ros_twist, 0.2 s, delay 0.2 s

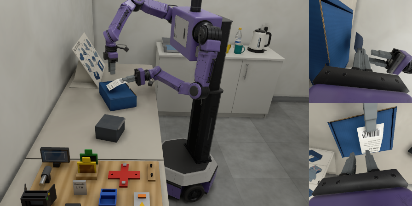R 538 -12 187, 0 0 -100, -13 99 0, 30. L 468 21 136, 99 10 -12, 12 1 99, 0. Base. Camera 771 1483 793, -28 -83 -47, -95 29 6

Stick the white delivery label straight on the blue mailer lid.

right_twist: {linear: {x: 0.000, y: 0.000, z: 0.000}, angular: {x: 0.00, y: 0.00, z: 0.00}}
right_gripper: {position: 0.030}
left_twist: {linear: {x: 0.000, y: 0.000, z: 0.000}, angular: {x: 0.00, y: 0.00, z: 0.00}}
left_gripper: {position: 0.000}
cmd_vel: {linear: {x: 0.000, y: 0.000}, angular: {z: 0.00}}
